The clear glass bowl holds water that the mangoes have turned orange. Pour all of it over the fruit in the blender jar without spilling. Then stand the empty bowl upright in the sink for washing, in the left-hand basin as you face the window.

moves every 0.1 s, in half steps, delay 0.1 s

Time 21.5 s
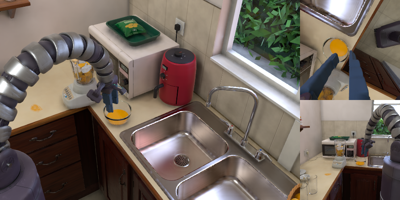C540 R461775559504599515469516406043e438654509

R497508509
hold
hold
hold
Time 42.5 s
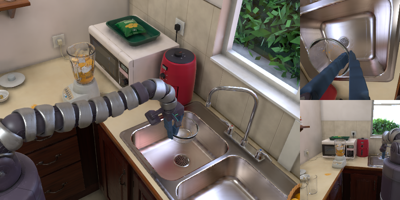C540 R538794536513599509419516444006e479708496

R498508496e508502497
R496506499e507502498
R497504500e508504497
R497508497e508512497
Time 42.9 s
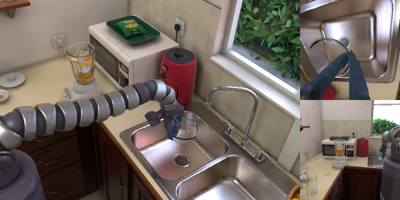C540 R538797536514599509419517444006e480707495

R499502499e506518500
R500504497e501524501
R497506497e503520500
R496504499e506512500
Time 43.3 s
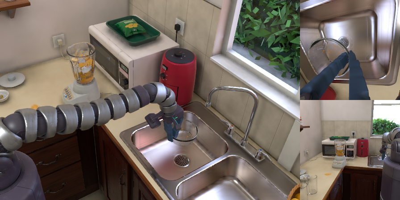C540 R538800536514599510419517444006e480710495

R496502499e507508498
R498504496e510504496
Re507500498
hold
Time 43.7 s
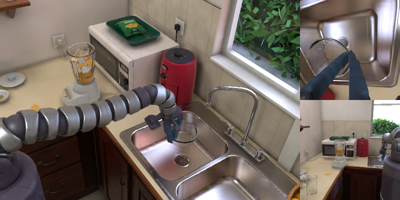C540 R538802536514599509419517444006e481712494

R497492500
R496492499
hold
R500490500
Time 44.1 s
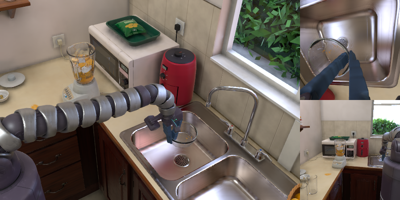C540 R538802535514599510419517444006e481707494

R500496500
hold
hold
hold
